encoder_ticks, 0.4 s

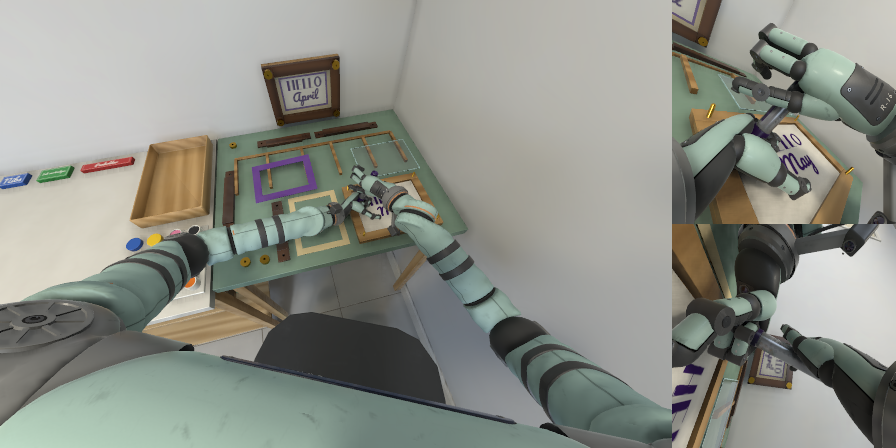R joints 29 17 -35 95 17 -25 -33, 564 4 95, 89 8 -46, 10 93 36, 0, tips 54 81 66, 20 67 88, 4 70 93. L joints 39 31 -60 84 105 4 25, 504 -30 36, 0 -98 -22, -100 -2 8, 14, tips 13 -5 105, 19 -33 47, 4 -31 45. Torso joints 261. Base. Head 10 53. Camera 119 13 572, 50 11 -86, 18 -98 -2
2378,2242,1645,3134,2244,1763,1676,0,54,81,66,20,67,88,4,70,93,2489,2405,1360,2999,3241,2091,2329,14,13,-5,105,19,-33,47,4,-31,45,261,0,0,2048,2165,2656

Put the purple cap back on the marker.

2426,2186,1645,3142,2295,1649,1689,0,54,80,66,20,68,88,4,71,94,2473,2502,1358,3083,3283,2080,2363,18,13,-5,105,19,-37,46,4,-34,43,261,0,0,2048,2165,2655
